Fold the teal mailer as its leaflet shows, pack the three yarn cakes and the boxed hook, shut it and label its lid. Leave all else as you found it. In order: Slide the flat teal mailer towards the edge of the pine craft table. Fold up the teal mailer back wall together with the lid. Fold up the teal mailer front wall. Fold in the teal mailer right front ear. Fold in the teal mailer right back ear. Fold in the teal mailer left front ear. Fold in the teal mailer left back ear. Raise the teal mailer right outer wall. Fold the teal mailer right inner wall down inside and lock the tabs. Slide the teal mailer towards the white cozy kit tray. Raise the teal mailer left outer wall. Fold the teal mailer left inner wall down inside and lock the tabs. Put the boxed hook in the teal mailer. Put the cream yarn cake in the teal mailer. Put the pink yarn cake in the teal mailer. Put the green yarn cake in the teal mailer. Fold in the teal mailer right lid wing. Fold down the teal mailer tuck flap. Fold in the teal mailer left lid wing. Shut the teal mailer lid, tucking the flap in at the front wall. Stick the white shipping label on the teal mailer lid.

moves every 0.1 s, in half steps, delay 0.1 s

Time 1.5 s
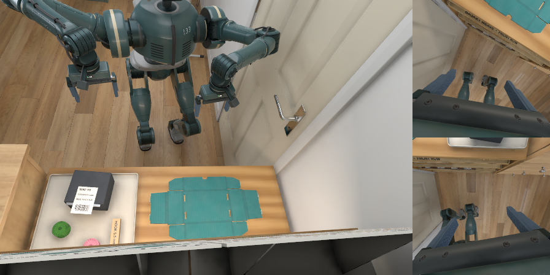C556 R433668389499600500406499465110e375616436 L532676392499600500406499466110e579633450

hold
R500498500 L500498500
R500490500e500490500 L500490500e500490500
R500480500e500480500 L500480500e500480500
R500472500e500470500 L500472500e500470500
R500464500e500464500 L500464500e500464500
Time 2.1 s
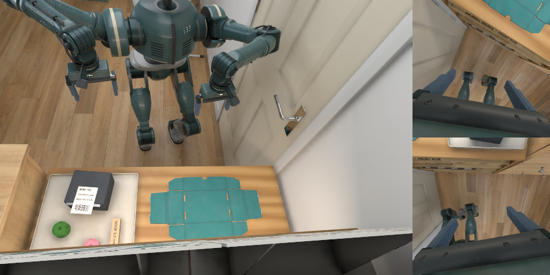C556 R433665389499600500406499465110e375612436 L532673392499600500406499466110e579629450

R500454500e501458501 L500456500e500458500
R500448500e501456501 L500448500e497456500
R500454500e501458501 L500452500e497456500
R500460500e500460500 L500460500e500460500
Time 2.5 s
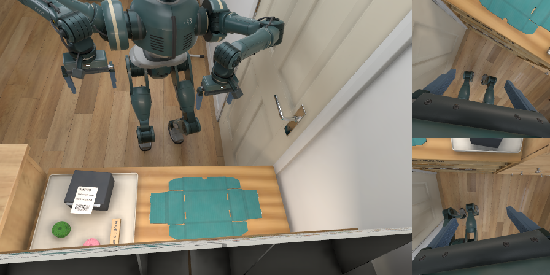C556 R433654389499600500406500465110e376603437 L532662392499600500406499466110e579620450

R500462500e500460500 L500462500e500460500
R500460500e500460500 L500460500e500460500
R500462500e500460500 L500460500e500460500
R500460500e500460500 L500460500e500460500
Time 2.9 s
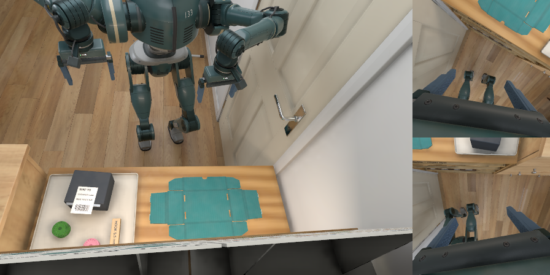C556 R433646389499600500406499465110e376594437 L532653392499600500406499466110e579611450

R500462500e500460500 L500462500e500462500
R500462500e500462500 L500462500e500462500
R500462500e499462499 L500464500e500462500
R500460500e500460500 L500460500e500460500
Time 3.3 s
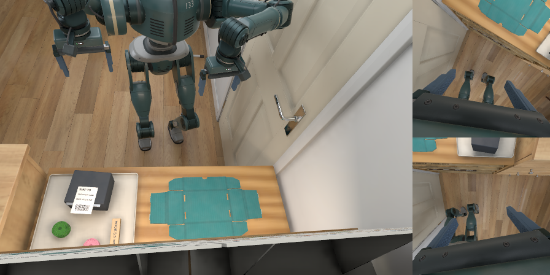C556 R433637389499600500406499465110e376586437 L532645392499600500406499466110e579602450

R500460500e500460500 L500460500e500460500
R500460500e500460500 L500458500e500460500
R500462500e499460499 L500462500e500460500
R500462500e500460500 L500462500e500460500
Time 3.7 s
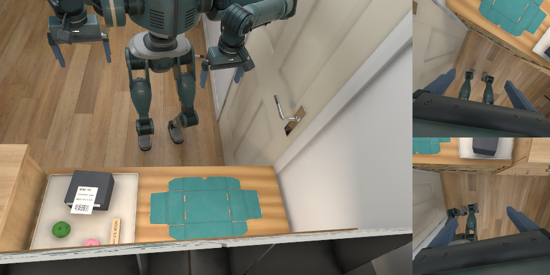C556 R433628389499600500406499465110e376577437 L532636392499600500406499466110e579593450

R500460500e500460500 L500462500e500462500
R500460500e500460500 L500460500e500460500
R500460500e500460500 L500460500e500460500
R500460500e500460500 L500460500e500460500
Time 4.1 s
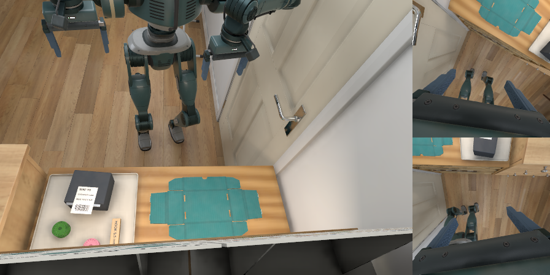C556 R433620389499600500406499465110e376568437 L532627392499600500406499466110e579585450

R500460500e500460500 L500460500e500460500
R500460500e500460500 L500460500e500460500
R500462500e500460500 L500462500e500460500
R500468500e499462499 L500466500e503462500
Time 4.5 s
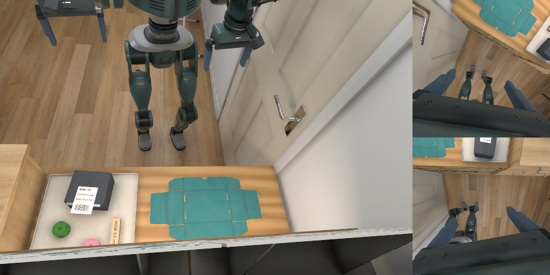C556 R433611389499600500406499465110e376559437 L532619392499600500406499466110e579576450

R500476500e497468497 L500476500e503468500
R500486500e499480499 L501486499e503482500
hold
hold
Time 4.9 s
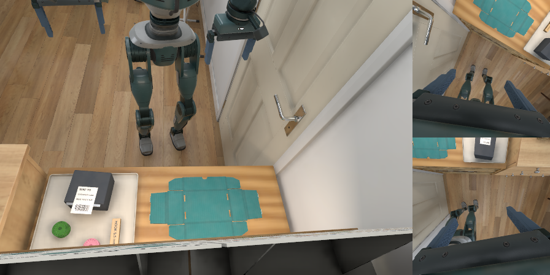C556 R433606389499600500406499465110e375555436 L532614392499600500406499466110e579572450

hold
L497500500
L492502500500500503500
L483506497499498510500
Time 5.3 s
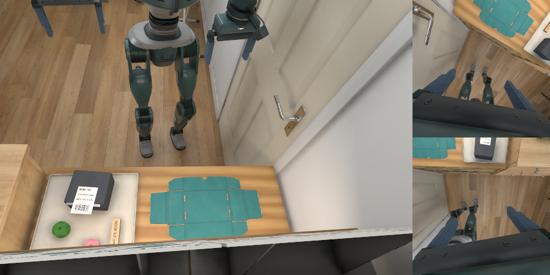C556 R433606389499600500406499465110e375555436 L531615392498600500406498466110e579572450

L472510495497496514500
L460514492497494520500
L448516490497492525500
L438516489497488531500
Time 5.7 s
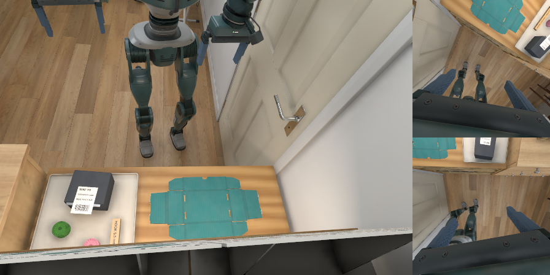C556 R433606389499600500406499465110e375555436 L523617390484599498409484462110e580576448

L429512489499486535500
L421510489500484542500
L412504489503480548500
L409494489506476554500
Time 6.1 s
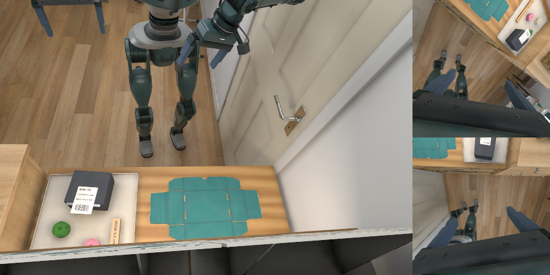C556 R433606389499600500406499465110e375555436 L506619388455589494424458451110e580584446

L408482488510474558500
L409470487513472564500
L415458484519468569500
L428446479525464572500
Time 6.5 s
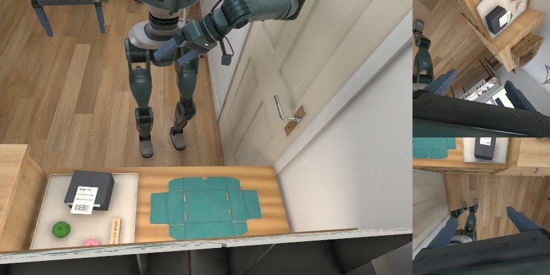C556 R433606389499600500406499465110e375555436 L486613385421560488462437432110e581596444

L443436475532464576500
L462428468537462579500
L484424459543462582500
L507426450546462585500
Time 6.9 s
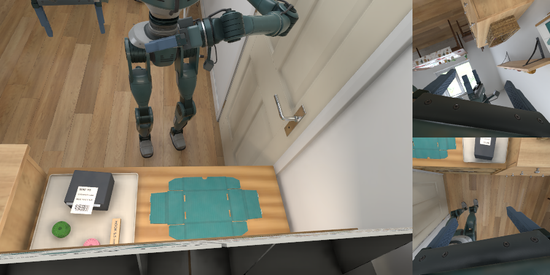C556 R433606389499600500406499465110e375555436 L478598377405513473518454413110e581611444

L528436446544462583500
L538450447539464577500
L543468450533466572500
L551486454532464568500
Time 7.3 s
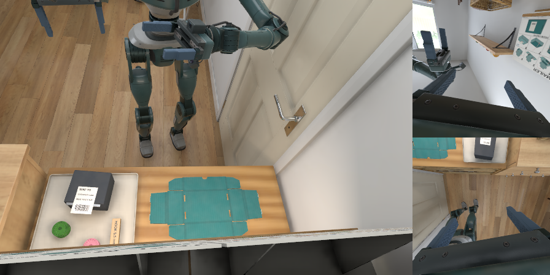C556 R433606389499600500406499465110e375555436 L485587366421472446556503417110e579626447

L562502454533462563500
L573516457537462565500
L585518460544466575500
L593506463553476597500
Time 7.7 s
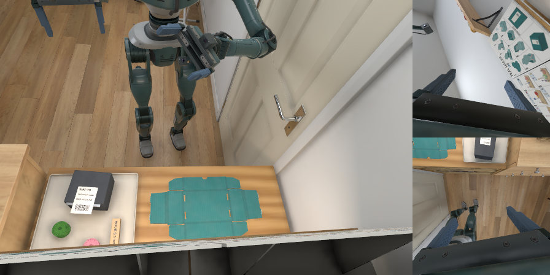C556 R433606389499600500406499465110e375555436 L501590357458460418559556442110e574639451

L600500467557486624500e443556506
L600514472558492638500e438548503
L595538481555492638500e439542505
L581562489553492634500e441538506
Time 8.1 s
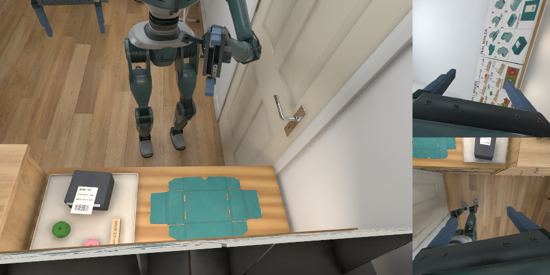C556 R433606389499600500406499465110e375555436 L523594351498479402480596480110e562650452

L565580500550490628500e442534508
L552596510550486620500e444532512
L552624521553480606500e452536520
L568664531559474580500e466542537
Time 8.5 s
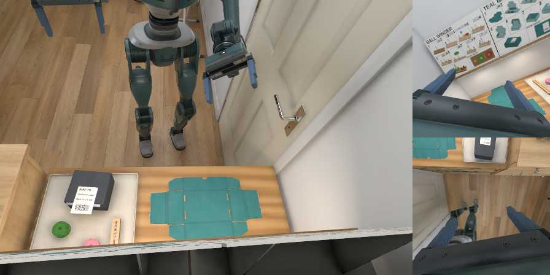C556 R433606389499600500406499465110e375555436 L535616353508522403411545503110e551658455

L582692542560470553500e482544550
L581690555557472536500e492542554
L571674565553474526500e495536551
L557652570548476522500e493530547
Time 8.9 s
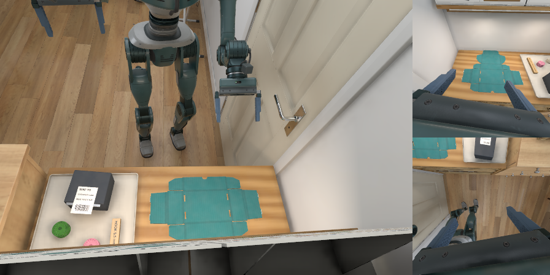C556 R433606389499600500406499465110e375555436 L550652363512560421401515497110e548665464

L544628572543480519500e495524542
L534606570535482518500e496520538
L526588562528484514500e497518531
L517568551524488510500e496514524
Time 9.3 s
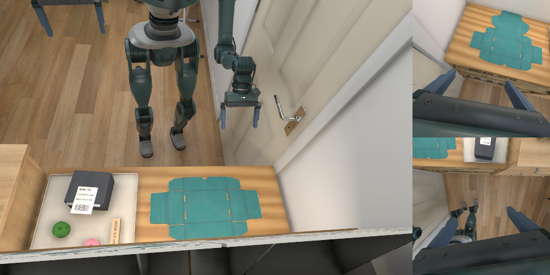C556 R433606389499600500406499465110e375555436 L559679379511582443401503484110e547671473

L512548540518492507500
L507528524511496506500
L503514511506498503500
hold
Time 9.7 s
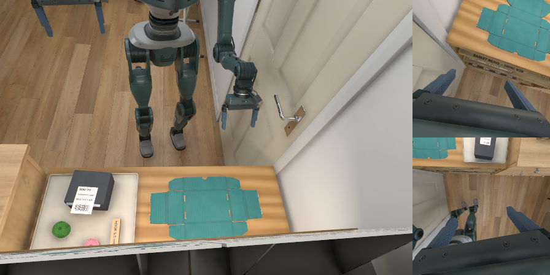C556 R433606389499600500406499465110e375555436 L561688386509588454402500480110e546673478

hold
L500498500
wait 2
R494504497500502500500
R483512492499506499500
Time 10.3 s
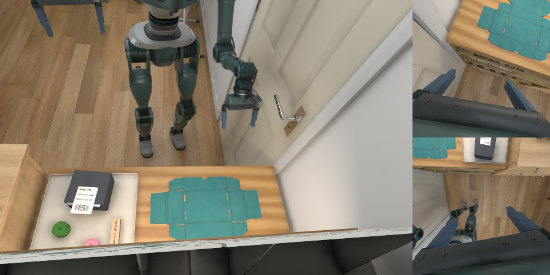C556 R433606389499600500406499465110e375555436 L561688386510588454402500479110e546673478

R470520485496510499500
R460530480496514499500
R452540478496518499500
R446552478494518497500
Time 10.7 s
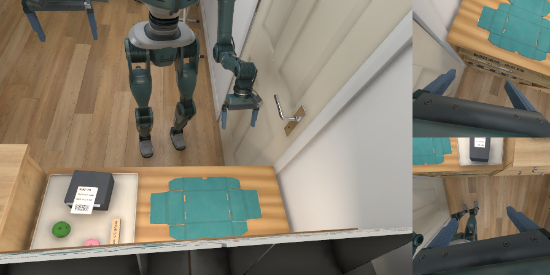C556 R427610386500600498404500472110e371559437 L561688386510588454402500479110e546673478

R445562476494520497500e458566506
R446576478494522497500e459580502
R453588479494520497500
R466598483496518496500
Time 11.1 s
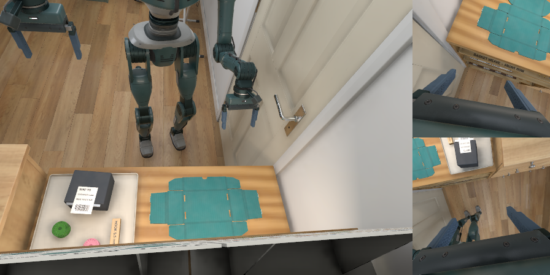C556 R414626380503600493401502489110e361578438 L561688386510588454402500479110e546673478

R480608489496516496500e477600497
R499614490496512496500e484610493
R513610490496510499500e494614486
R523604486494508500500e508612483
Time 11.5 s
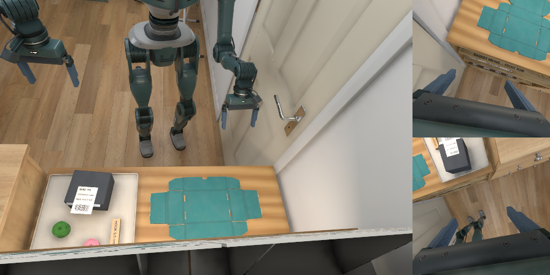C556 R411650377505599490400505500110e357602437 L561688386510588454402500479110e546673478

R538596484492502503500e521606476
R558588484490498504500e534602469
R579574482487494504500e545596463
R593560482484490504500e552580459
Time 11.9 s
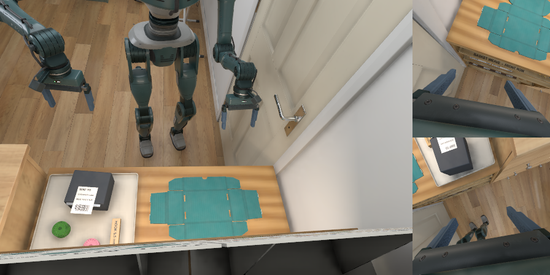C556 R421670373503599484400504501110e364624430 L561688386510588454402500479110e546673478

R600546484482488502500e558570459
R606532486480488500500e562560460
R606518489480486500500e563550461
R600506492480486500500e562538463
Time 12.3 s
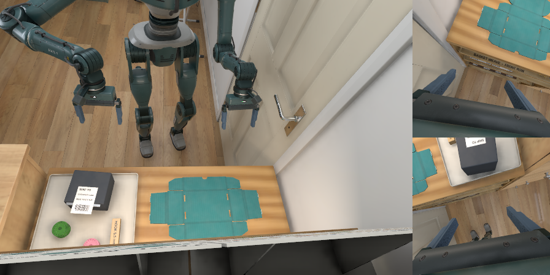C556 R444680370504596471400502492110e378638421 L561688386510588454402500479110e546673478

R592500495480488500500e556530468
R581494498482488499500e549522473
R566490498484490499500e541516478
R551492500487492499500e531510483
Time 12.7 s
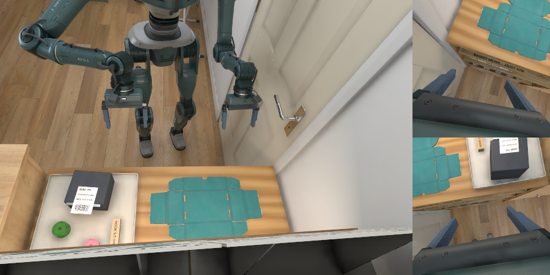C556 R463679369507591458402500483110e390643415 L561688386510588454402500479110e546673478

R533494501491494497500e518504490
R516496501
hold
hold
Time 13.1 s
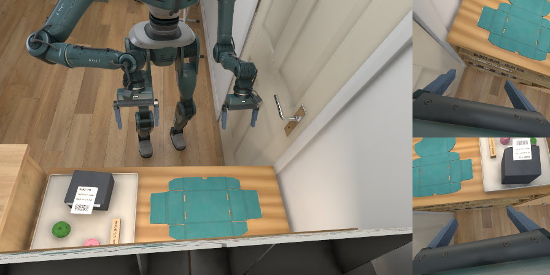C556 R469678369510588454402500479110e392644414 L561688386510588454402500479110e546673478

hold
B505497500
B515491501
B527484502
B537477503
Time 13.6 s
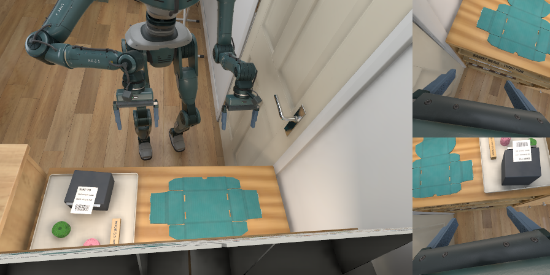C556 R468678365510588454402500479110e391644407 L561688382510588454402500479110e545673471

B544472504
B549469504
B552468504
B553468504
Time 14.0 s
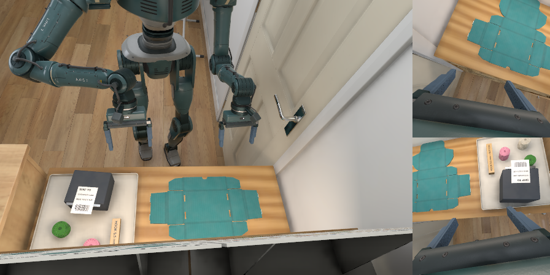C556 R465678342511588454402500478110e387644381 L557688360510588454402500478110e540673448

B550469504
B545472503
B537477503
B528483502
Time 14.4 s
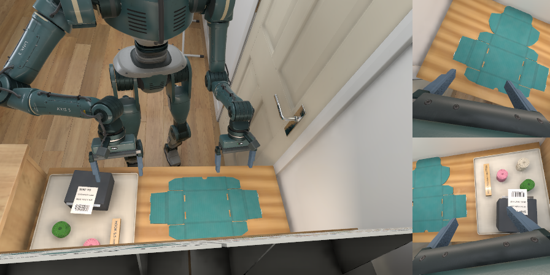C556 R461678317511588455403500477110e383644357 L554688336511588455403500477110e536673425

B517490501
hold
hold
hold
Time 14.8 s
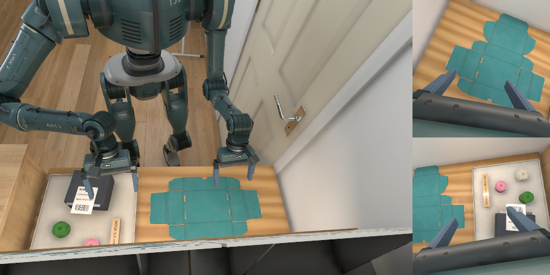C556 R460678310511588455403500477110e383644352 L553688329511588455403500477110e535673421

hold
hold
hold
hold
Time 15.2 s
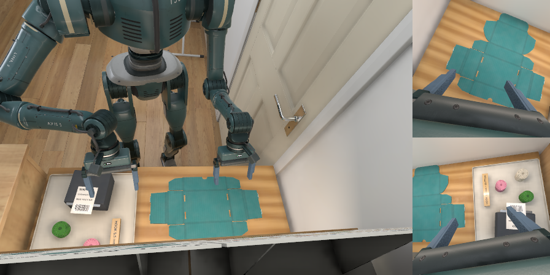C556 R461678310511588455403500477110e383644353 L553688330511588454403500477110e535673421

R532524487503504500460 L522518477503504500460
R563550475504508501460 L543534453506508500460
R579562471506508503460 L555542444507508501460
R579558471506508503460 L553540446507508501460
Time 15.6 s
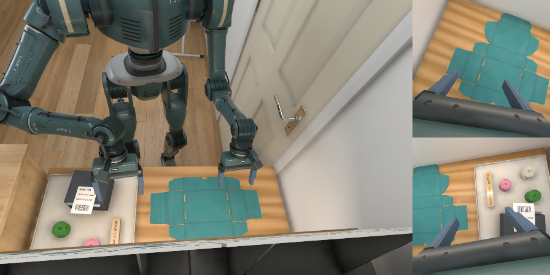C556 R467683308510589456402500480100e391647351 L557692325509589456402500480095e538671417

R576556471506508500460 L551538449506508500460
R576558471506508500460 L552540447504508501460
R576558471506508500460 L553540446504508501460
R573558471504508501460 L551540446506508500460
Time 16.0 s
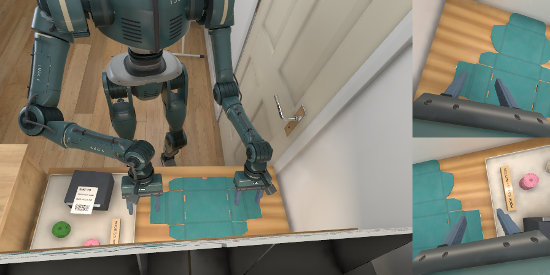C556 R486698301505592461401500486059e416653349 L570702312505592460401500486054e547660403

R555560470503506500460 L536546454504506499460
R535564470501504499460 L521552462503504500460
R518548476500502500464 L511540474500502500500
hold
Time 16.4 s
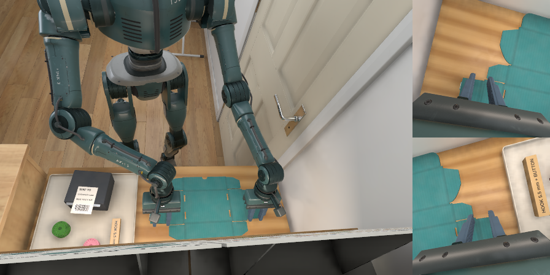C556 R497711295503593463400500491023e430653350 L577712303503593463400500490018e550647392

hold
hold
R499502499 L500502500
hold
